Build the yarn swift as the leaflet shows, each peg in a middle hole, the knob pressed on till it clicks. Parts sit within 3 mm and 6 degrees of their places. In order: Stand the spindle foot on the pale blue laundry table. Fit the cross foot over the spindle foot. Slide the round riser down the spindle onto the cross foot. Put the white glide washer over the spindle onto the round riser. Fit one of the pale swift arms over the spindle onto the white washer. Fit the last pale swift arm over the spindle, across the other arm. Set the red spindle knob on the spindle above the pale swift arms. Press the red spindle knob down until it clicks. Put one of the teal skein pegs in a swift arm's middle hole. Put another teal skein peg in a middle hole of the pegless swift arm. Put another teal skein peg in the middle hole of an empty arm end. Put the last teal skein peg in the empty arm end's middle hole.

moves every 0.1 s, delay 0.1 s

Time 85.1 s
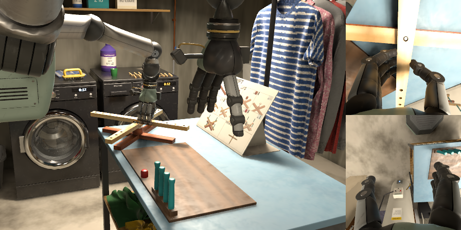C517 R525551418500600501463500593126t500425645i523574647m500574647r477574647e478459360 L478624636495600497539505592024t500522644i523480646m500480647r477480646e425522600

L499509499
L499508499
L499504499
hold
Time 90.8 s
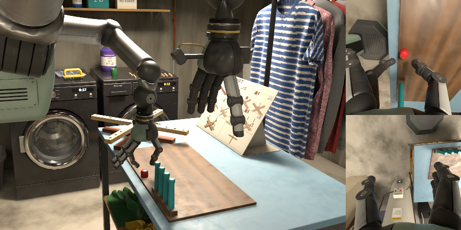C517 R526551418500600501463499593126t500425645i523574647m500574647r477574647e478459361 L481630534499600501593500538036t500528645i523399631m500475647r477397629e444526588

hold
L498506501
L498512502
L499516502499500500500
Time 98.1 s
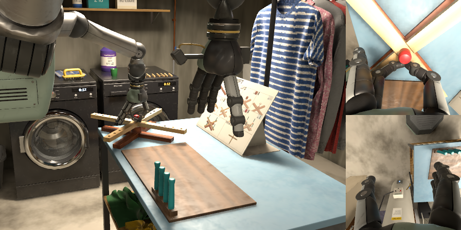C517 R526551418500600501463499593126t500425645i523574647m500574647r477574647e478459361 L466626640501600499593499538000t500510640i523412641m500498640r477414642e409520604

Lt500508505i500485488m500489507r500484487
Lt500505504m500493506
Lt500503504m500495505
Lt500501503m500500503
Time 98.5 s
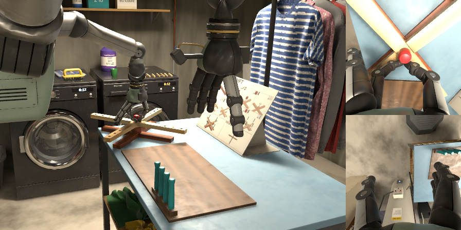C517 R525551418501600501463499593126t500425645i523574647m500574647r477574647e478459361 L466625640501600500593499538000t500510642i523403634m500494644r477401632e409520605

L499500500500500500500t500500502m500501502
Lt500499502m500502502
Lt500497501m500502501
Lm500499501
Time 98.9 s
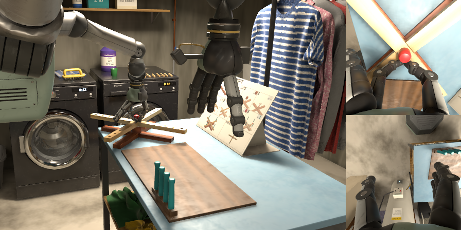C517 R525551418500600501463499593126t500425645i523574647m500574647r477574647e478459361 L466625640501600500593499538000t500510644i523400632m500494646r477398629e409520605

Lt500496498m500507496
Lt500489494i500498499m500519490r500501502
L499501499t500493495m500514492
L499497499t500506499m500498498r500501501
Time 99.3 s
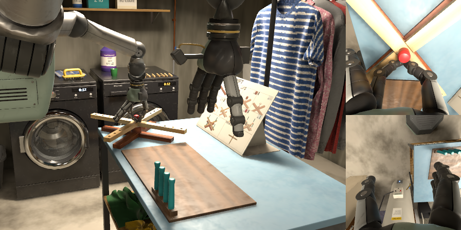C517 R526551418500600501463499593126t500425645i523574647m500574647r477574647e478459361 L466625640502600500593499538000t500508644i523400631m500495646r477397629e409520605

L499496499t500517501i500498498m500483501r500501500
L499496499t500518501m500479501r500499499
L498497499m500482502r500496496
L498498500r500496496
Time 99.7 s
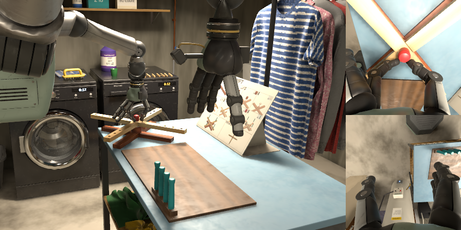C517 R525551418500600501463500593126t500425645i523574647m500574647r477574647e478459361 L466624640501600499593499538023t500521645i523398630m500481646r477401632e409519605

L498499502r500496496
L498499503r500498498
L498499503
L497499503
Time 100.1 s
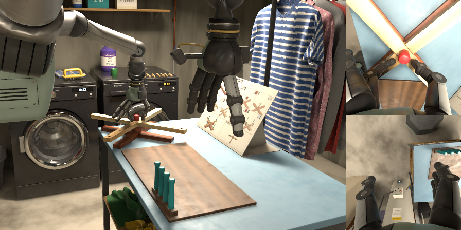C517 R525551418500600501463500593126t500425645i523574647m500574647r477574647e478459361 L466624642501600499593499538034t500527645i523398629m500475647r477401632e409519605

L496499504
L496499505
L497499504
L498498503r500497498
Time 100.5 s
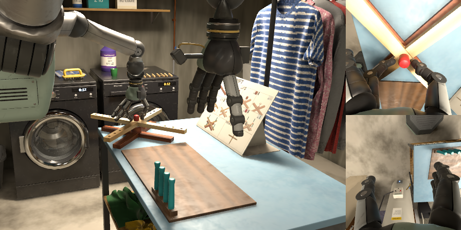C517 R525551418500600501463500593126t500425645i523574647m500574647r477574647e478459361 L464624644501600499593499538034t500527645i523398629m500475647r477401633e409520605

L498498502
Lr500496496
hold
Lr500498498
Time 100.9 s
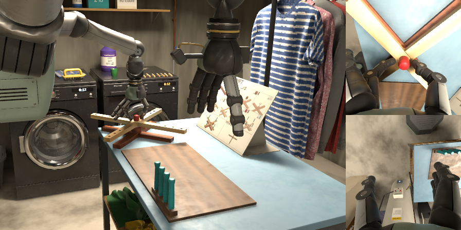C517 R525551418500600501463500593126t500425645i523574647m500574647r477574647e478459361 L464624645501600499593499538034t500527645i523398629m500475647r477399630e409520604

Lm500501500
Lt500496500m500504500
L500499498m500505500
Lt500496500m500505500
Lt500496500m500505500
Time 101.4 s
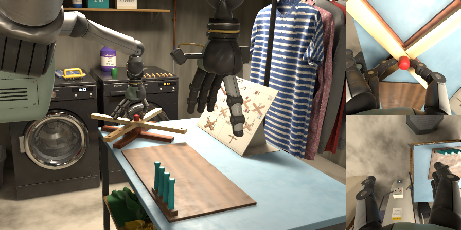C517 R525551418500600501463500593126t500425645i523574647m500574647r477574647e478459361 L464624645501600499593499538030t500525645i523398629m500478647r477397629e409520604

Lt500496500m500505500
Lt500496500m500505500
Lt500499500m500503499
Lt500491497i500503503m500515494r500504503
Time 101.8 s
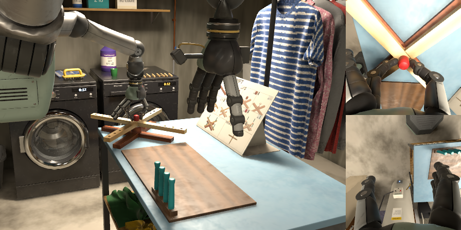C517 R525551418500600501463500593126t500425645i523574647m500574647r477574647e478459361 L464624645501600499593499538022t500521645i523398629m500482647r477397629e409520604

Lt500484493i500506505m500526487r500506505
Lt500479491m500531484r500506505
Li500506505m500529485r500506505
Li500506505m500530485r500506505
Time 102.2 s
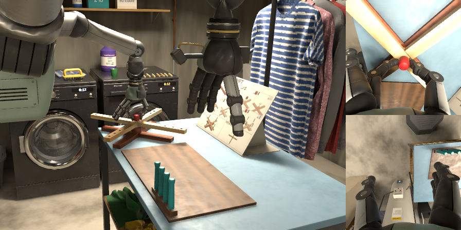C517 R525551418500600501463500593126t500425645i523574647m500574647r477574647e478459361 L464624645501600499593499538019t500520644i523403634m500484646r477402633e409520604

Li500507505r500507505
Lr500507504
Li500504503r500507504
Li500505503r500507504
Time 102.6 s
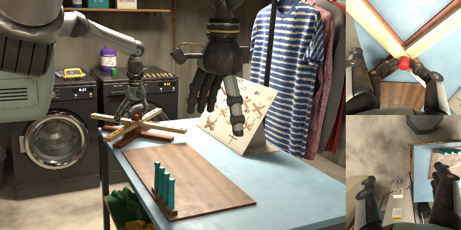C517 R525551418500600501463500593126t500425645i523574647m500574647r477574647e478459361 L464624645501600499593499538019t500520644i523410639m500484646r477411639e409520604

L499498499i500505503r500507504
L499497499i500502501r500507504
L499496499i500502501r500507503
L499495499i500502501r500505503
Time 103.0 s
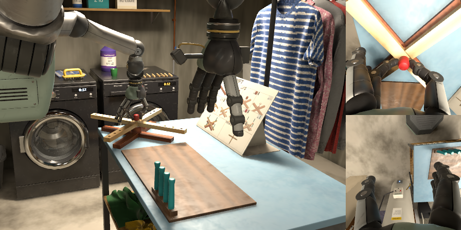C517 R525551418500600501463500593126t500425645i523574647m500574647r477574647e478459361 L464623645501600499593499538019t500520644i523414642m500484646r477418643e409519605

hold
hold
L499493499i500503501
L499488498t500477490m500535481
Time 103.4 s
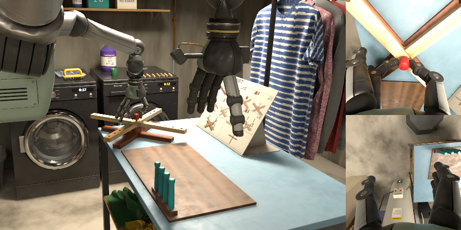C517 R525551418500600501463500593126t500425645i523574647m500574647r477574647e478459361 L464622645501600499593499538019t500520644i523416643m500484646r477422645e409519605

L499486498t500476489m500536480
L499487499i500503501
L500492499i500504502
L500496499
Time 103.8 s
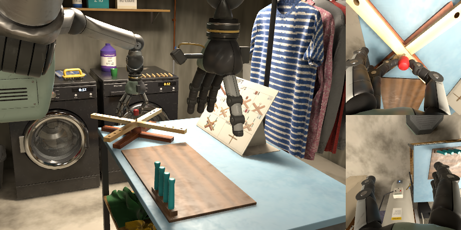C517 R525551418501600501463500593126t500425645i523574647m500574647r477574647e478459361 L464617645501600500593499538018t500519644i523420644m500484646r477422645e407517605

Li500502501
hold
hold
L500501500498500502500
L500503500497500504500
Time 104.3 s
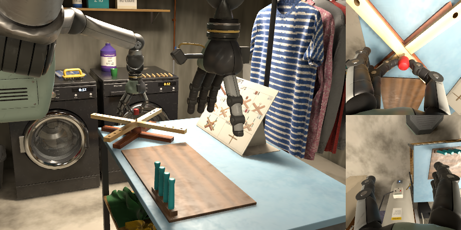C517 R525551418500600501463500593126t500425645i523574647m500574647r477574647e478459361 L464617645501600499593499538018t500519644i523423645m500484646r477422645e407517605

L501505499498500503500
L500507499
L499508499
L499507499
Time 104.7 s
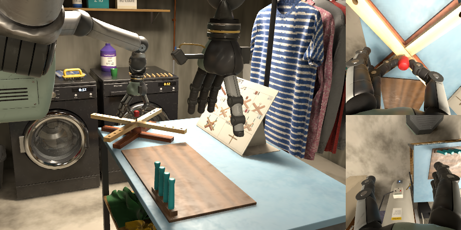C517 R526551418500600501463500593126t500425645i523574647m500574647r477574647e478459361 L464620645497600496593504538018t500519644i523423645m500484646r477422646e414518603

L499505499
L499503499
L500501499
L500500499
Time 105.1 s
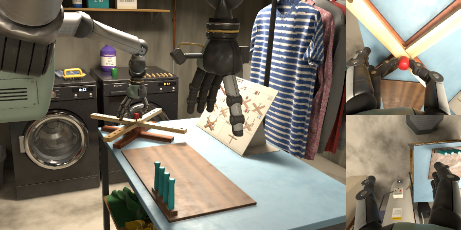C517 R525551418501600501463500593126t500425645i523574647m500574647r477574647e478459361 L464622645497600496593504538018t500519644i523423645m500484646r477422646e415520603

hold
hold
L499502499
L499505499
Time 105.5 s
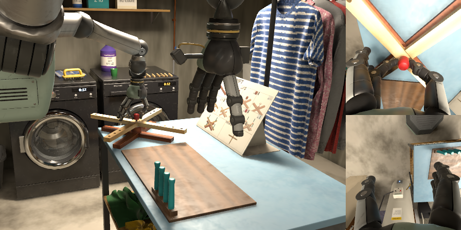C517 R525551418501600501463500593126t500425645i523574647m500574647r477574647e478459361 L464623645497600497593504538018t500519644i523423645m500484646r477422646e415520603

L499506499
L499506499
hold
hold
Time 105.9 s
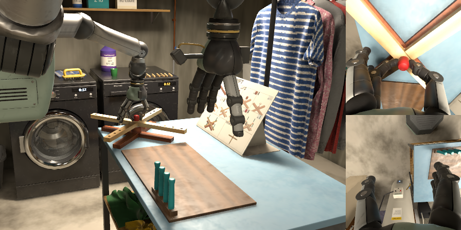C517 R525551418501600501463499593126t500425645i523574647m500574647r477574647e478459361 L464625645498600497593503538018t500519643i523423645m500484646r477422646e415521603

hold
L499506500
L499507500
L498507499
hold
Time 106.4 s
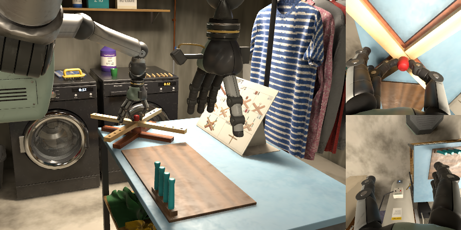C517 R525551418501600501463499593126t500425645i523574647m500574647r477574647e478459361 L465625645498600497593503538017t500518643i523423645m500483646r477422646e416522603

hold
L498504499
L498501499
L498498499
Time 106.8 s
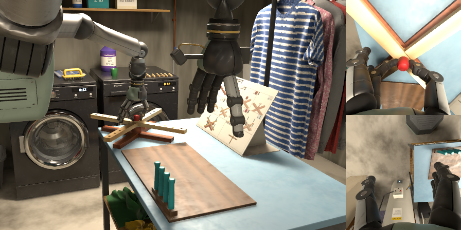C517 R525551418500600501463499593126t500425645i523574647m500574647r477574647e478459361 L464625645498600497593503538017t500518643i523423645m500483646r477422646e415521603

L498495499
hold
L499497499t500483493i500501500m500530485
Lt500489496i500503501m500522491r500501500
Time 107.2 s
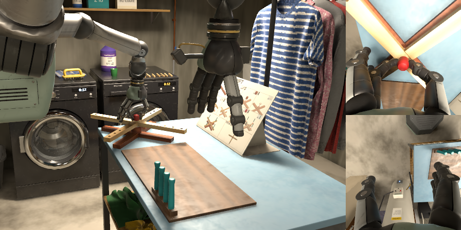C517 R526551418500600501463500593126t500425645i523574647m500574647r477574647e478459361 L464624645497600497593504538018t500518643i523423645m500483646r477422646e415521603

Lt500491498i500501501m500518493
Lt500491497
L499497499t500490497i500499499
L499495499
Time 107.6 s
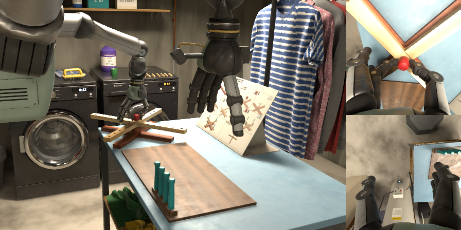C517 R525551418500600501463500593126t500425645i523574647m500574647r477574647e478459361 L464624645497600497593504538019t500520644i523424646m500483646r477423646e415521603

hold
hold
hold
hold
L499494499
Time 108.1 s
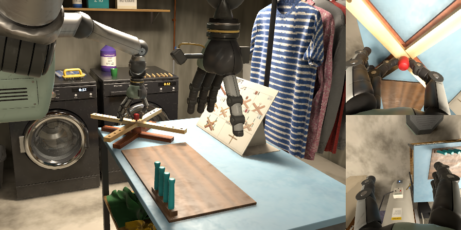C517 R525551418500600501463500593126t500425645i523574647m500574647r477574647e478459361 L464623645497600497593504538019t500520644i523424645m500483646r477423646e414520603

L499489499
L499488499
L499489498
hold
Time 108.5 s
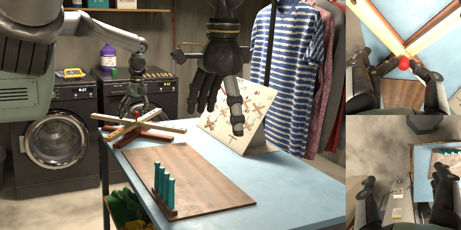C517 R525551418500600501463500593126t500425645i523574647m500574647r477574647e478459361 L464620646498600497593504538019t500520644i523423645m500483646r477423646e413519604

L500497499
hold
hold
L499500499
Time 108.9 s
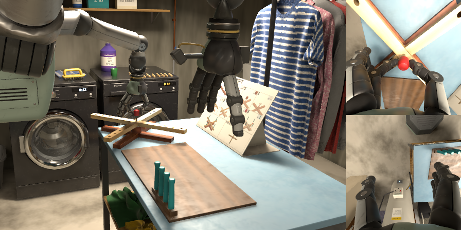C517 R525551418500600501463500593126t500425645i523574647m500574647r477574647e478459361 L464618645497600497593504538019t500520644i523423645m500483646r477423646e413518604

L499502498
L499503498
L499505499
L500505499
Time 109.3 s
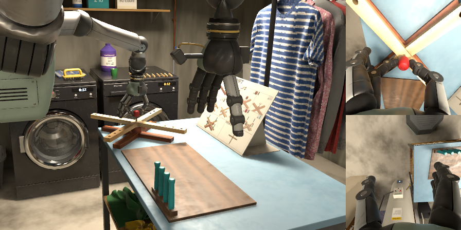C517 R525551418500600501463500593126t500425645i523574647m500574647r477574647e478459361 L464620645497600497593504538019t500520644i523423645m500483646r477423646e414519603

L500505499
L499504499
L499503499
L499502498
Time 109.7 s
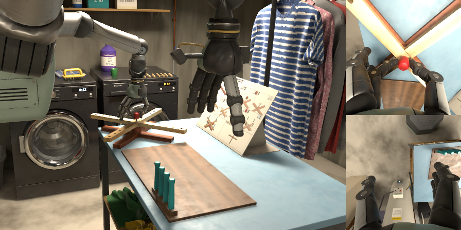C517 R525551418500600501463500593126t500425645i523574647m500574647r477574647e478459361 L464622645497600497593504538019t500520644i523423645m500483646r477423646e414520603

Lt500486495i500499500m500521491r500499499
Lt500485494m500523490
hold
L499498499
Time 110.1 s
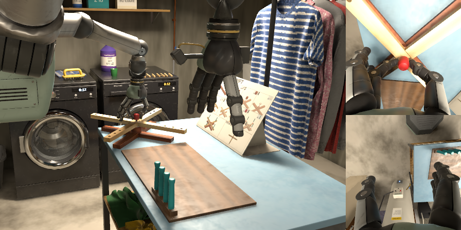C517 R525551418500600501463500593126t500425645i523574647m500574647r477574647e478459361 L464623645497600497593504538019t500519644i523423645m500483646r477423645e414520603

L499498499
L499500499
L499504499
L499506499
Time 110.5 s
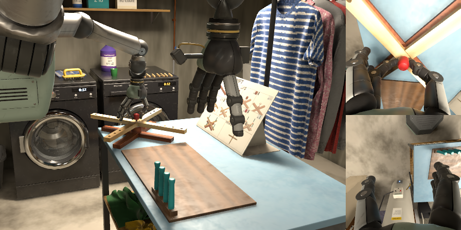C517 R525551418501600501463500593126t500425645i523574647m500574647r477574647e478459361 L464623645497600497593504538019t500519644i523422645m500483646r477422645e414520603

L500506499
L499506499
L499508499t500484493m500527487
L499509499t500482492m500531485
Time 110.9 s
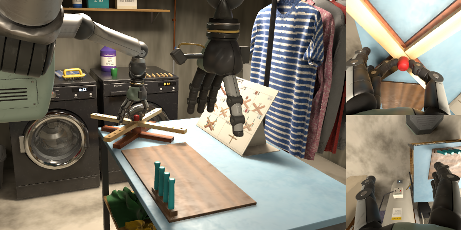C517 R525551418501600501463499593126t500425645i523574647m500574647r477574647e478459361 L464625645498600497593503538018t500518643i523422645m500483646r477422645e415522603

L499511499t500480491m500534481
L498512499t500478490m500537479
hold
hold
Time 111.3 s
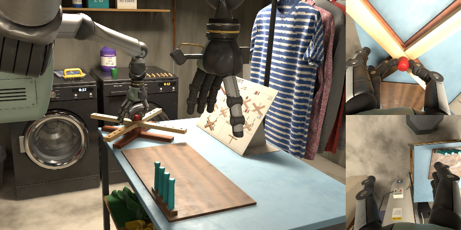C517 R525551417501600501463499593126t500425645i523574647m500574647r477574647e479459361 L465625645498600497592503538018t500518643i523422645m500482645r477422645e416522603

L498508499
L498504499
L498501499
L498498499
L498495499
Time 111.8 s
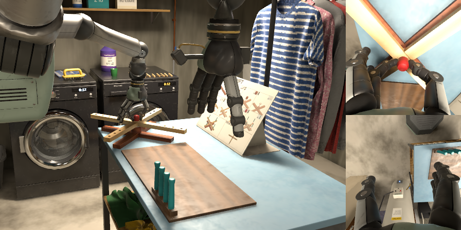C517 R526551418500600501463499593126t500425645i523574647m500574647r477574647e478459361 L465625645498600497593503538017t500518643i523422645m500483646r477422645e415522603

L498492499
Lt500483494i500501501m500530486r500501501
Lt500489497i500503501m500521492r500503502
Lt500491498i500502501m500518494r500502501
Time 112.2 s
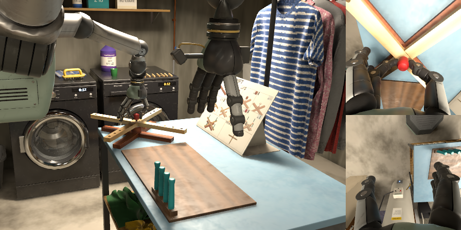C517 R525551418500600501463500593126t500425645i523574647m500574647r477574647e478459361 L464623645498600497593504538018t500518643i523422645m500483646r477422645e414521603

Lt500490497i500501500r500501500
L499498499i500499500r500499500
L499494499
L499489499
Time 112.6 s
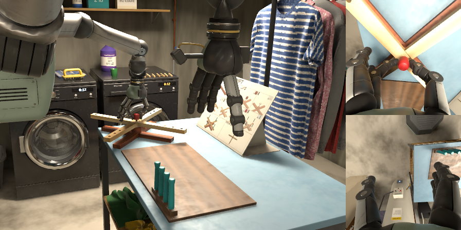C517 R525551418500600501463500593126t500425645i523574647m500574647r477574647e478459361 L464623645497600497593504538019t500520644i523424646m500483646r477424646e414520603

L499481498
L500476498
L500476499
L500480498
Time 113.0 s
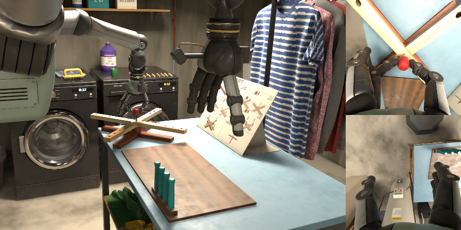C517 R525551418500600501463500593126t500425645i523574647m500574647r477574647e478459361 L464616645498600497593504538019t500520644i523423646m500483646r477423646e412517604

L499489498
L499496499
hold
hold
